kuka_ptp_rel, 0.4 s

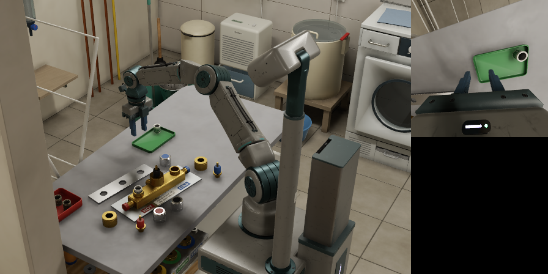R joints 30 55 32 63 -27 69 10, 691 -162 77, -1 1 -100, -17 -99 0, 42. Torso joints 512. Base. Camera -638 1404 1387, 46 -70 -55, -84 -55 0

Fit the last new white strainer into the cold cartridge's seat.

PTP_REL {A1 3.82, A2 7.56, A3 0.94, A4 -13.69, A5 -2.39, A6 5.69, A7 -8.83}
